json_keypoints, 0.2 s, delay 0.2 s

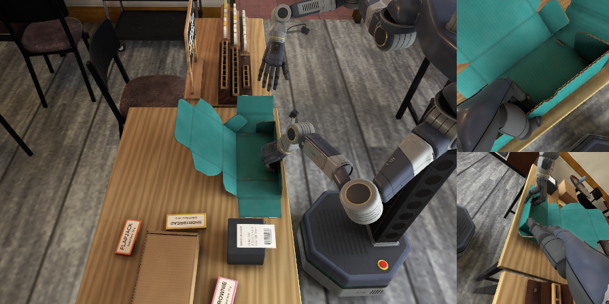R 436 -330 949, 0 0 -100, 26 97 0, 30, tips 64 97 78, 26 134 107, 4 151 105, -18 144 98, -40 122 85. L 462 3 822, -28 -15 -95, -95 21 25, 0, tips 16 -33 123, 21 -46 124, 4 -45 124, -12 -43 120, -27 -49 109. Base. Camera 667 824 1843, -2 -65 -76, -100 3 0
{"right": {"points": [436.8, -330.0, 1069.0, 429.8, -354.3, 949.1, 442.9, -305.9, 949.0], "thumb": [64.4, 97.3, 78.4], "index": [25.8, 134.4, 106.9], "middle": [4.2, 150.6, 104.8], "ring": [-17.6, 143.9, 97.8], "little": [-39.8, 122.5, 85.4]}, "left": {"points": [496.4, 21.6, 935.7, 452.8, 5.2, 824.6, 471.7, 1.0, 819.6], "thumb": [16.3, -33.5, 123.0], "index": [20.9, -46.2, 124.3], "middle": [4.5, -45.0, 124.3], "ring": [-11.6, -42.9, 119.5], "little": [-27.4, -49.1, 108.8]}, "base": [0.0, 0.0, 0.000]}

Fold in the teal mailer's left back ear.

{"right": {"points": [437.3, -329.7, 1068.7, 421.7, -385.8, 948.9, 452.0, -273.9, 948.6], "thumb": [17.3, -10.6, 123.9], "index": [20.6, 106.2, 123.6], "middle": [4.3, 106.7, 125.0], "ring": [-12.6, 109.5, 121.1], "little": [-29.3, 107.0, 100.6]}, "left": {"points": [494.5, 22.2, 928.1, 449.5, 6.6, 817.5, 468.4, 2.4, 812.3], "thumb": [17.6, -70.5, 104.0], "index": [17.9, -24.8, 112.5], "middle": [5.8, -34.9, 118.6], "ring": [-11.5, -42.3, 119.2], "little": [-27.1, -49.7, 108.7]}}
